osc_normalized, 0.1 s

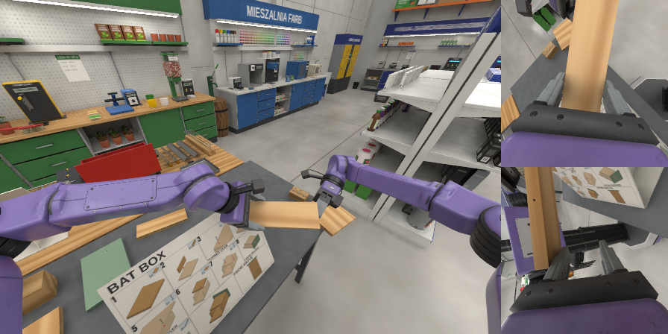R 452 -178 249, -65 58 -49, 50 -15 -85, 55. L 447 -23 292, 31 -59 -74, -90 8 -43, 70. Base. Head 0 35. Camera 138 0 670, 82 0 -58, 0 -100 0

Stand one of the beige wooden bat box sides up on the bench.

[0.000, 0.000, 0.000, 0.000, 0.000, 0.000, -0.17, -0.050, -0.045, -0.099, 0.031, -0.046, -0.038, -0.27, 0.000, 0.000, 0.000, 0.000, 0.000]
